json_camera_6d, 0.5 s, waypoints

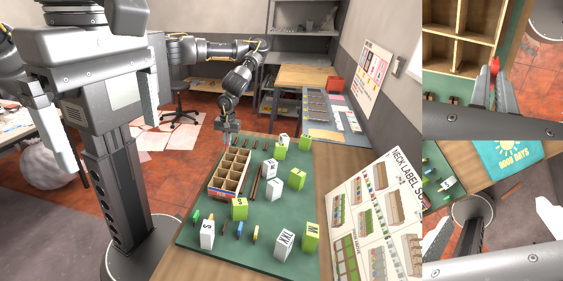R -116 -6 277, 1 86 51, -52 44 -73, 110. L 72 13 1054, 1 86 52, -94 -16 29, 8. Base. Camera 648, -1 -86 -51
{"right": {"position": [-0.116, -0.006, 0.277], "rotation": [0.851, 0.261, -0.456, -0.525, 0.440, -0.729], "gripper": 0.110}, "left": {"position": [0.072, 0.013, 1.054], "rotation": [-0.328, 0.489, -0.808, -0.945, -0.161, 0.286], "gripper": 0.008}, "base": [0.000, 0.000, 0.000]}

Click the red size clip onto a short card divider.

{"right": {"position": [-0.116, -0.006, 0.277], "rotation": [0.851, 0.260, -0.455, -0.524, 0.440, -0.729], "gripper": 0.110}, "left": {"position": [0.075, 0.020, 1.057], "rotation": [-0.327, 0.489, -0.809, -0.945, -0.154, 0.290], "gripper": 0.000}, "base": [0.000, 0.000, 0.000]}
